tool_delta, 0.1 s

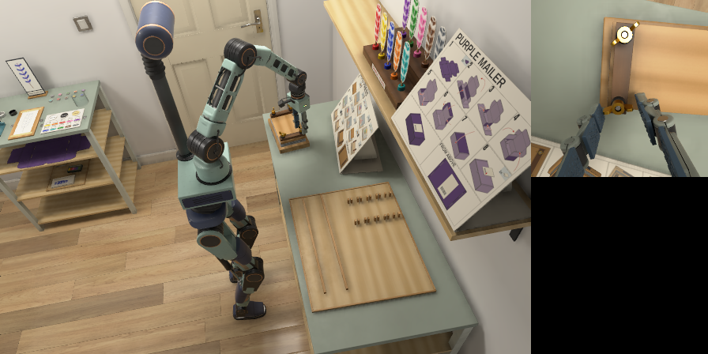R 10 1288 1483, 1 100 0, -55 0 83, 47. Base. Camera 1399, -9 73 67, 99 12 0

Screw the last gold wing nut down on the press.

R501500500500500442500 B500500500
